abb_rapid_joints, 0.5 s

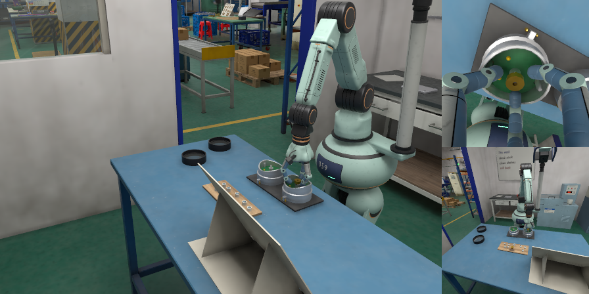R joints -18 23 128 -4 25 114, 353 118 77, 0 0 -100, -4 -100 0, 38, tips 0 -27 146, 23 14 146, -23 13 146. Torso joints 312. Base. Camera 1201 1089 749, -44 -81 -39, -88 48 0
MoveAbsJ [-18.1,22.5,128.2,-3.7,24.9,113.7], vmax, fine, tool0;
g_MoveTo 38.0;
Set_thumb [0.0,-27.2,146.1];
Set_index [23.3,13.6,146.3];
Set_middle [-23.3,13.3,146.0];
Set_torso [312.4];
Set_base [0.0,0.0,0.0];

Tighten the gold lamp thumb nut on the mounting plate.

MoveAbsJ [-18.0,22.6,128.1,-3.3,25.1,50.3], vmax, fine, tool0;
g_MoveTo 38.5;
Set_thumb [0.0,-27.3,146.1];
Set_index [23.4,13.7,146.2];
Set_middle [-23.9,13.2,146.0];
Set_base [0.1,0.1,0.0];
